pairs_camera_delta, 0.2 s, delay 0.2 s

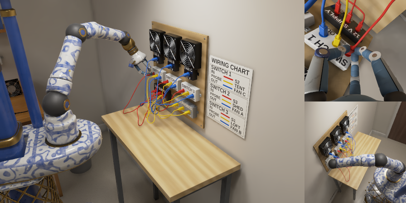R -19 -166 1610, 55 75 37, -45 -10 89, 4, tips 0 -21 145, 4 1 146, -5 2 147. Base. Camera 771, -4 -90 -44

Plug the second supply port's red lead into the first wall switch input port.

position x=+9 y=-1 z=+4 rotation rx=+0.2 ry=-0.3 rz=-0.4 grip=+36 thumb thumb_x=+0 thumb_y=+30 thumb_z=-19 index index_x=-37 index_y=-20 index_z=-40 middle middle_x=+38 middle_y=-21 middle_z=-42 | base forward=+0 left=+0 turn_left=+0.0
